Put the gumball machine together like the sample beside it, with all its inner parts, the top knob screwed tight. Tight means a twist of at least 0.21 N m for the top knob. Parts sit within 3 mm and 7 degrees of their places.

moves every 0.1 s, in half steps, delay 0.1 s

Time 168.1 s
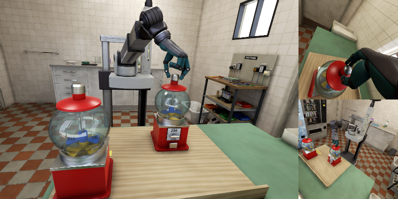C518 R527522395499600501597501476037t515521622i524574623m506574623r491531578l482532569e492478419

hold
R499500497502496501500
hold
hold
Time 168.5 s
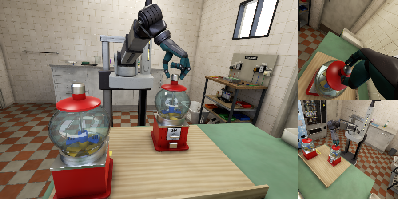C518 R527522395499600501599501488037t515521622i524574623m506574623r491531578l482532570e492478417

Rt500503500i500494500m500496500
Rt500505500i500493500m500495500
Ri500492500m500495500
Rt500504500i500492499m500495500
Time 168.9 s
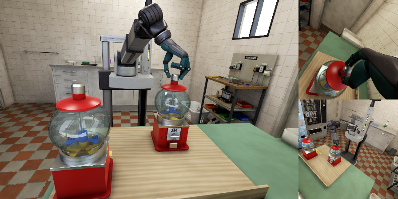C518 R527522394499600502599501488028t515525622i524568623m506569623r491531578l482532570e492478417

Rt500504500i500498500m500494500
Rt500503499i499495499m500498499r500500499
Rt501511497i498492499m500495498r500499496l501500498
Rt501514496i498490498m500494497l502499496
R496500498501512498500r500499496
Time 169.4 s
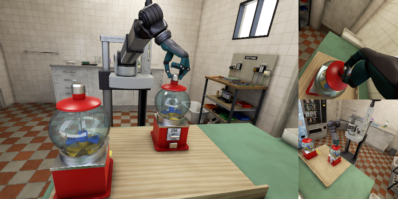C518 R527522395499600502599501488025t515527622i524566623m506567623r492531576l482532568e492478417

R496500498500534500500t501514496i499489498m499492498r500499496l502499496
R496500500500562500500r500499496l501499496
R497500501500586500500t502515496r500499496l501499496
R497500501499598502500t503517495i498489498m500492497r500499496l501499496
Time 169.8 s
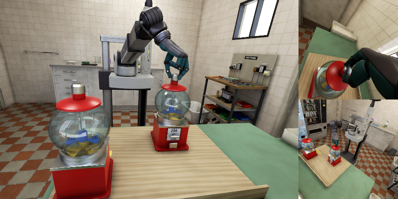C518 R527523395500600503579502439023t513527622i525565623m506567623r492529571l484530562e494479428

R497500501499602502500t504519494i498488497m500490496r500499496
R497500501500602500500t505519493i497487497r500499496l500500498
R497500501500602500500r500499496l500501498
R498500499499604502500t505518494m500489496r500500496
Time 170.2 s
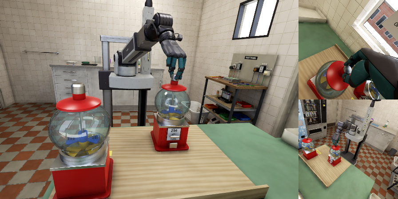C518 R527523395501600502523502403023t514528621i524566623m506567623r492528568l483530559e505479441

R498500499499604502500
R498500499501604503500
R500500500501604503500m500490496r500500497l500500499
R500500500501602503500
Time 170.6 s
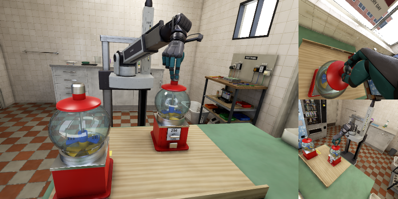C518 R527523395501600501447501415023t516528622i524566623m506567623r492528566l483531557e524479440

R498500499502598501500
R500500500502584501500
R500498500504564502500
R500498500504540502500
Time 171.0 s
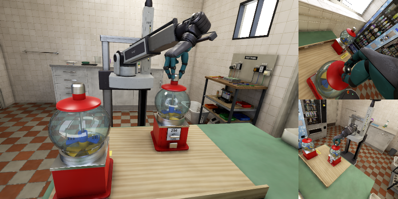C518 R527522395501600500408501462023t516528622i524566623m506567623r492528564l483531556e536478429

R498500499502518501500
hold
R500498500t502516495i498487497m500492497
Rt501514496i498488498m500493498
R500498500502496501500t501507498i499494499m500496499
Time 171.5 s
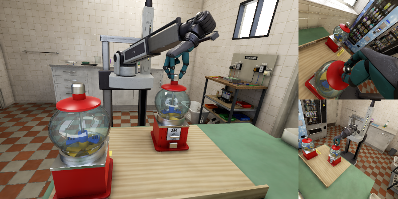C518 R527522394500600500405500469024t515528622i524566623m506567623r492528564l483531556e538478427

R498500499502492501500t501500500i499500500m500499500r500499500
R498500499501480498500t500499500i500501500m500500499r500500501
R500498500501462498500m500501500r500501500
R498500499500438500500t500499500i500501500r500500499
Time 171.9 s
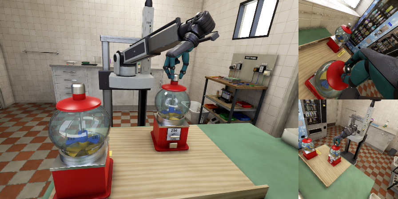C518 R527522395500600501409501458027t516526622i524568624m506568623r492528565l483531556e536478430

R498500499500416500500m500501500r500500499
R497500501499404497500t500495500i500505500m500504500r500500501l500500501
R496500500499398497500t499495500i500510499m500506499r499501506l500500505
R496500500498398499500t499497500i499506499l500499507
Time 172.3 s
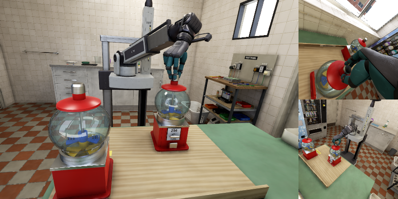C518 R527523395500600502452502412033t516523622i524572624m506572623r492528566l483531557e521479441

R496500498498398499500i499501499m500501500r499502509l499501507
R496500498499398497500i500497500l500501505
R495500497501400498500r500502505l500502507
R496500495501400498500r500501503l500501506
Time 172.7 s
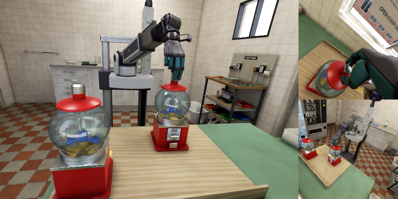C518 R527523395499600502527502404038t515521622i524574623m506574623r491530575l482531565e503479440

R497500496500398496500
R497500496500400496500l500501502
R497500496501404498500
R497500496501418498500
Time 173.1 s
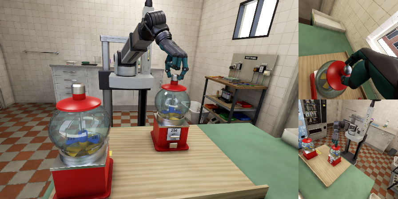C518 R527523395499600501586501449037t515521622i524574623m506574623r491531578l482532570e493479426

R497500496501436498500l500500501
R496500498503460499500
R498500499503482499500
R498500499
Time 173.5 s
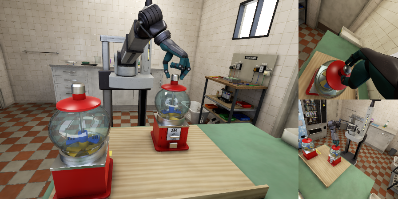C518 R526522395500600501599500488037t515521622i524574623m506574623r491531578l482532570e492478417

hold
hold
Rt500503500i500494500m500496500
Rt500505500i500493500m500495500
Rt500505500i500492500m500495500
